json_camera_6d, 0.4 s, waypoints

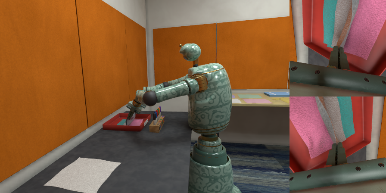R -78 132 1661, -46 84 28, -85 -51 12, 2. L -122 165 1485, -46 84 29, 85 51 -14, 2. Base. Camera 493, -5 -98 -17
{"right": {"position": [-0.078, 0.132, 1.661], "rotation": [-0.238, 0.182, -0.954, -0.855, -0.505, 0.117], "gripper": 0.002}, "left": {"position": [-0.122, 0.165, 1.485], "rotation": [0.263, -0.185, 0.947, 0.850, 0.508, -0.137], "gripper": 0.002}, "base": [0.000, 0.000, 0.000]}

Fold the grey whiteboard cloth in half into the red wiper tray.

{"right": {"position": [-0.052, 0.151, 1.658], "rotation": [-0.239, 0.182, -0.954, -0.857, -0.501, 0.119], "gripper": 0.002}, "left": {"position": [-0.096, 0.184, 1.482], "rotation": [0.263, -0.184, 0.947, 0.852, 0.504, -0.139], "gripper": 0.001}, "base": [0.000, 0.000, 0.000]}
